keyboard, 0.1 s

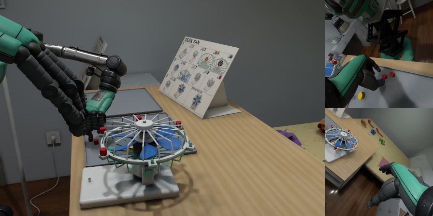R -150 120 274, 0 100 0, 92 0 40, 96, tips 15 -12 123, 21 106 124, 4 106 125, -13 107 122, -28 104 102. L -215 397 862, 0 100 0, 52 0 85, 12, tips 15 -28 125, 15 -66 125, 6 -43 74, -10 -40 66, -21 -39 60. Base. Camera 442, 0 34 94, 100 1 0

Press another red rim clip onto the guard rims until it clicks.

L> f6 x1
